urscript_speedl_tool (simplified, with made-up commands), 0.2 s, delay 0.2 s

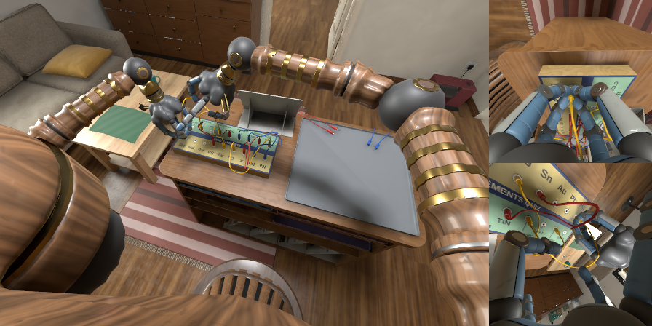R -159 535 611, -55 82 18, -71 -57 42, 53, tips 0 -37 167, 146 0 157, 0 36 166, -146 0 158. L -256 653 580, 29 95 -8, -43 20 88, 5, tips 0 12 177, 10 0 178, 1 -12 177, -15 0 178. Base. Camera 722, 0 83 55, 100 0 0

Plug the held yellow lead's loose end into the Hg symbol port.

right: speedl(in_tool([-0.009, 0.058, -0.193, 0.00, 0.02, -0.02]), a=5)
right: rq_move(220)
right: set_thumb([0.000, 0.000, 0.000])
right: set_index([0.000, 0.000, 0.000])
right: set_middle([0.000, -0.016, 0.001])
right: set_ring([0.000, 0.000, 0.000])
left: speedl(in_tool([0.004, 0.002, 0.008, 0.00, 0.00, 0.00]), a=5)
left: rq_move(255)
left: set_thumb([0.000, 0.000, 0.000])
left: set_index([0.000, 0.000, 0.000])
left: set_middle([0.000, 0.000, 0.000])
left: set_ring([0.000, 0.000, 0.000])
set_base([0.000, 0.000, 0.00])
